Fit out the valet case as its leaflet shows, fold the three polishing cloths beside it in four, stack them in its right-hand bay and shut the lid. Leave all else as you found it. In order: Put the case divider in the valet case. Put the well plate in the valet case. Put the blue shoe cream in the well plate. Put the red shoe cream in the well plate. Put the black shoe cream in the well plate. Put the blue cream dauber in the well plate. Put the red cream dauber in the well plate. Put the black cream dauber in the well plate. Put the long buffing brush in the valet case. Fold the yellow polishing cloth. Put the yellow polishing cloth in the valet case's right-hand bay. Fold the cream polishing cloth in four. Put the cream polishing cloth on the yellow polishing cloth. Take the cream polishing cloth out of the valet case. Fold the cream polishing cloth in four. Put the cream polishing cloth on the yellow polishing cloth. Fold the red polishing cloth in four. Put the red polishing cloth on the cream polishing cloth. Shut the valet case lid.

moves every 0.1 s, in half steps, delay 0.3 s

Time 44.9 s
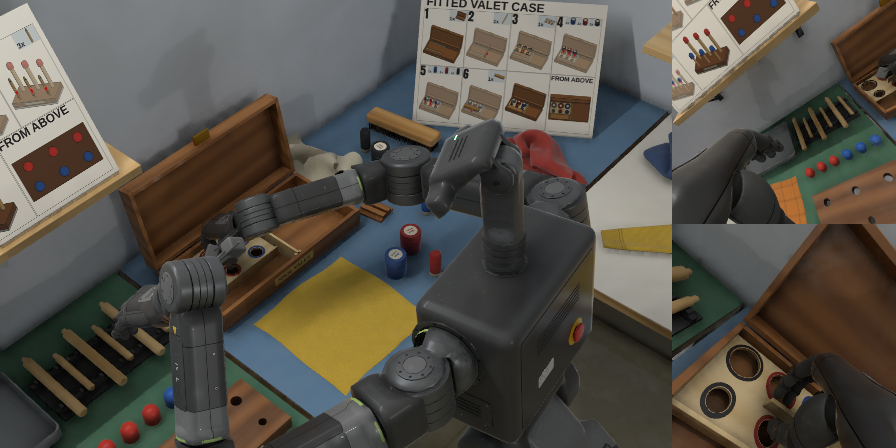C544 R421866605498600509426493567024t515528624i524566625m507566625r490541560l478540554e515820613 L419788488500600500581500442096t515512623i521394624m504394625r487393622l472396602e443801427

Rl501500502
hold
Rr500499501
hold
R503496500t500498500i500503500m500502500
R503482500t500492500i500508500m500508500
R503466500t500487500i500513500m500513500
R504448501t500484500i500515500m500516500
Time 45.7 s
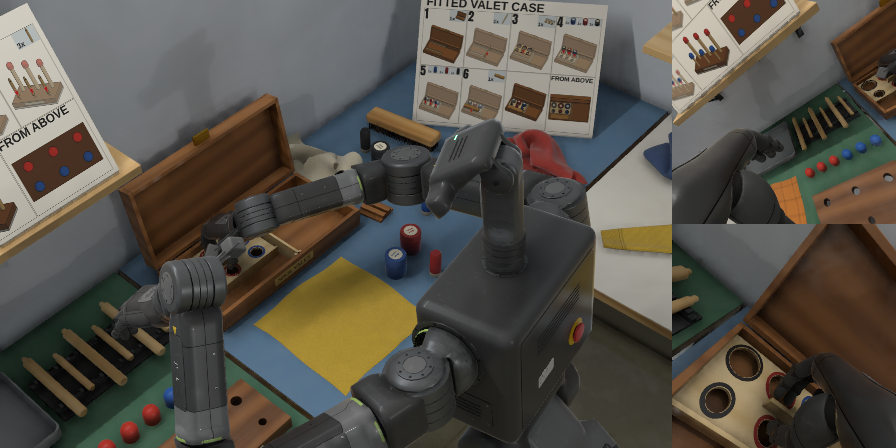C544 R421866605498600509426493567025t515527624i524566625m506567626r490540566l479540559e515820613 L419788488500600500581500442096t515512623i521394624m504394625r487393622l472396602e443801427

R512438501500498500500i500511500
R530442503498492499500e521474529
R552456505498484499500e540480547
R574474510497476498500
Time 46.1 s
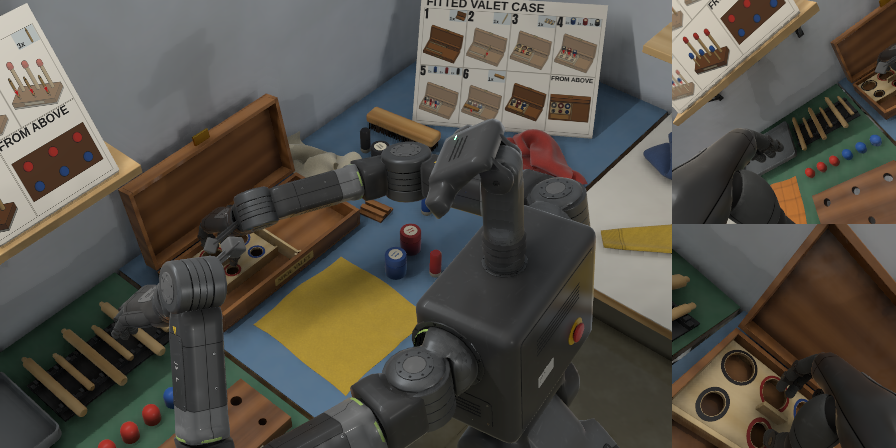C544 R421860605498600509426492567050t515515625i524579626m506580626r490540566l479540559e515818613 L419788488500600500581500442096t515512623i521394624m504394625r487393622l472396602e443801427

R588486511497472498500
R594492513495472496500
R595494511495470496500
R594494510495470496500
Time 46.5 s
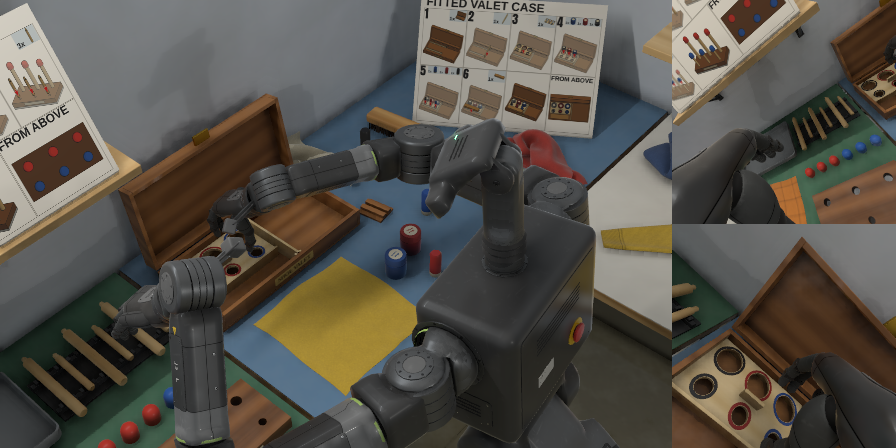C544 R430851606498600508419494558062t515508624i524585626m506585626r490540566l479540559e523814622 L419788488500600500581500442096t515512623i521394624m504394625r487393622l472396602e444801427

R594494510495470496500e594496546
R595494511495470496500
R595492511494470498500
R594494510494470498500
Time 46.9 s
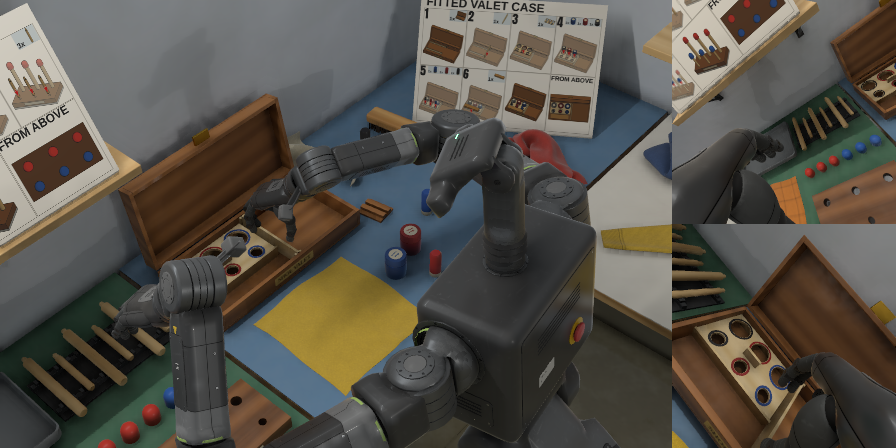C544 R449849608498600505409496541062t515508624i524585626m506585626r490540566l479540559e541816634 L419788488500600500581500442096t515512623i521394624m504394625r487393622l472396602e444801427

R594494510497470498500
R593496505497472498500
R592500496497474498500
R591506485497478498500
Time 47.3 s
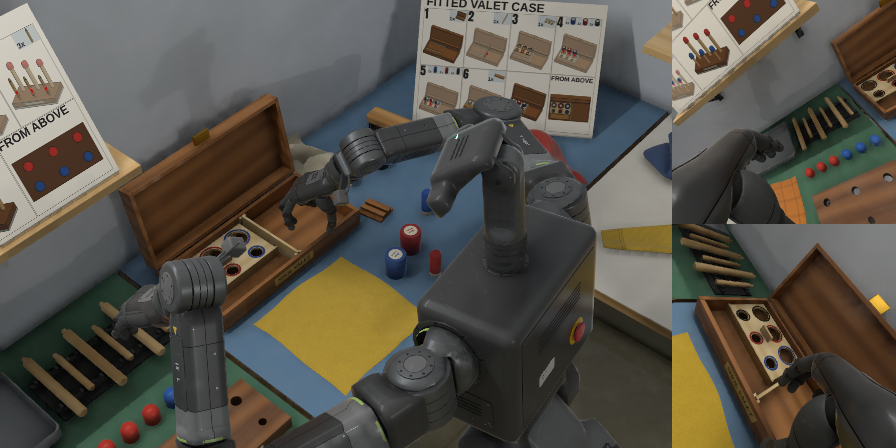C544 R469848610499600502402498520062t515508624i524585626m506585626r490540566l479540559e562815642 L419788488500600500581500442096t515512623i521394624m504394625r487393622l472396602e444801427

R588508475498482499500
R588510470498482499500
R585512470498484499500
R569518473498486499500
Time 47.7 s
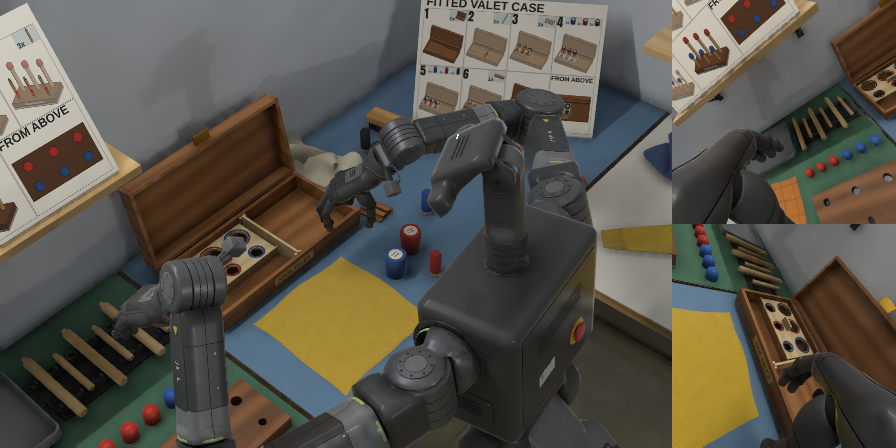C544 R488848609500600501400500502062t515508624i524585626m506585626r490540566l479540559e582813643 L419788488500600500581500442096t515512623i521394624m504394625r487393622l472396602e444801427

R553526481498490499500
R530532491500494500500
R510532497
R500522500
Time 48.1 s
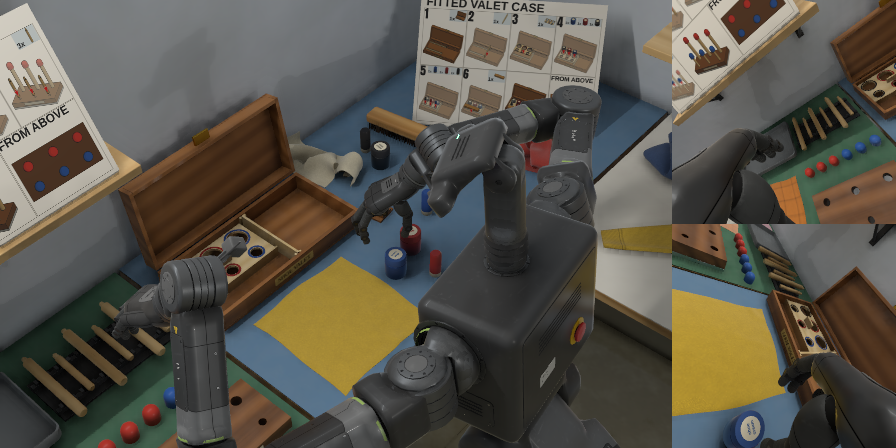C544 R505851603500600500400500490062t515508624i524585626m506585626r490540566l479540559e599810641 L419788488500600500581500442096t515512623i521394624m504394625r487393622l472396602e444801427

hold
hold
hold
hold
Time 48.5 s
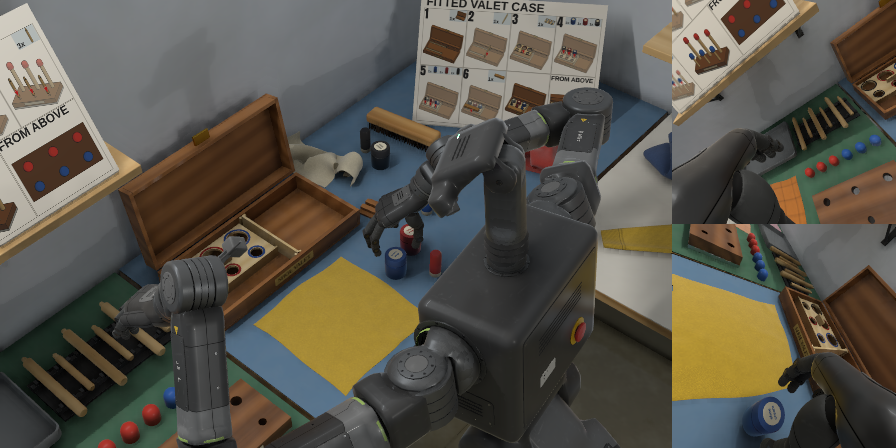C544 R508857602500600500401500487062t515508624i524585626m506585626r490540566l479540559e603811639 L419788488500600500581500442096t515512623i521394624m504394625r487393622l472396602e444801427

hold
hold
R500500500
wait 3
R500512500
R500524500
R502530501
R500528503
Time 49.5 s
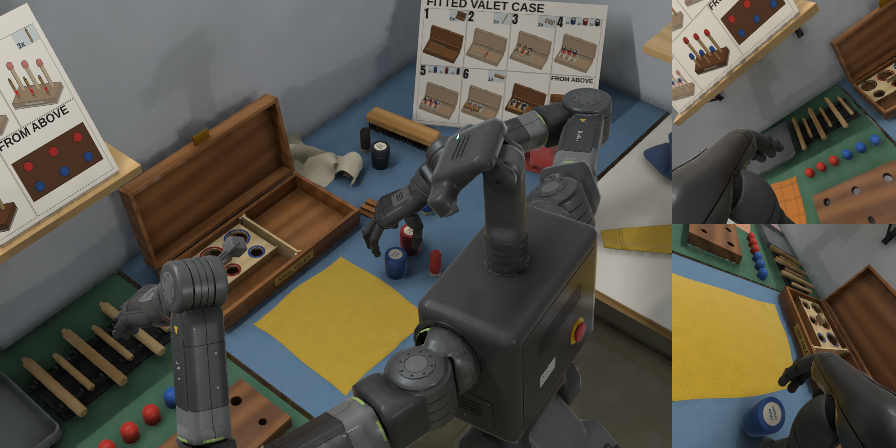C544 R508858602500600500401500488062t515508624i524585626m506585626r490540566l479540559e603811639 L419788488500600500581500442096t515512623i521394624m504394625r487393622l472396602e444801427

R500516503500500500500
R500506500
hold
hold
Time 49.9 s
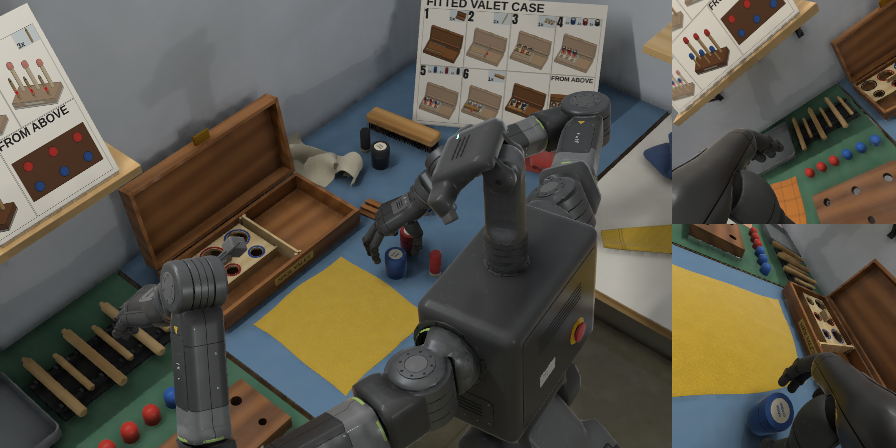C544 R508863602500600500401500488062t515508624i524585626m506585626r490540566l479540559e603813639 L419788488500600500581500442096t515512623i521394624m504394625r487393622l472396602e444801427

hold
Rt500506500i500496500m500495500
hold
Rt500506500i500496500m500495500
Rt500504500i500495500m500495500
Rt500504500i500495500m500494500
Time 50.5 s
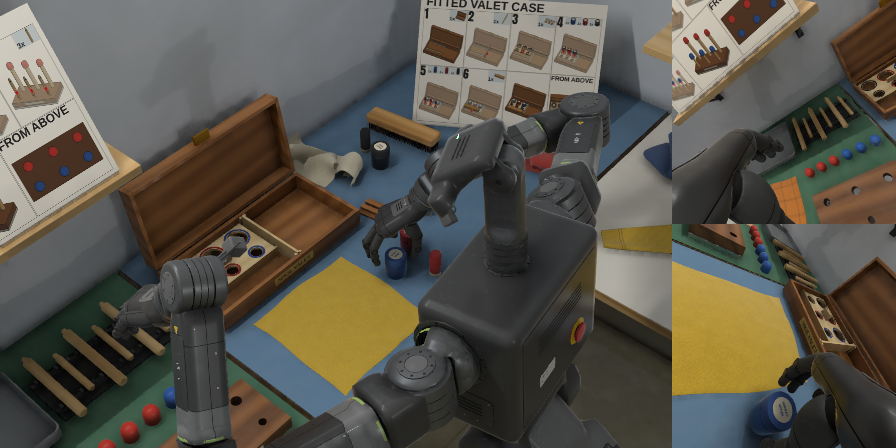C544 R508864602500600500401500488060t515509624i524584626m506584626r490540566l479540559e603813639 L419788488500600500581500442096t515512623i521394624m504394625r487393622l472396602e444801427

Rt500504500i500495500m500494500
Rt500504500i500495500m500494500
Rt500504500i500494500m500494500
Rt500499500i500494500m500494500
